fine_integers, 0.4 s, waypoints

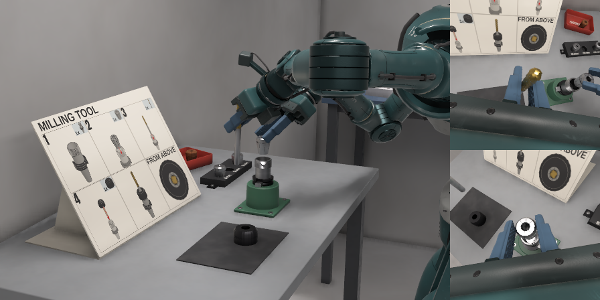R 449 24 179, 57 51 -65, 67 -74 1, 32. L 462 190 238, 71 -28 -65, -36 -93 0, 11. Base. Camera -47 1546 599, 35 -90 -28, -93 -36 0
44861,2353,17853,-24334,-9436,-11322,3193,46233,19043,23797,26734,-5052,12375,1125,0,0,0

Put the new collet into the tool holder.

44871,2296,15451,-24330,-9434,-11334,2231,46211,19042,23831,26733,-5053,12379,0,0,-4,0
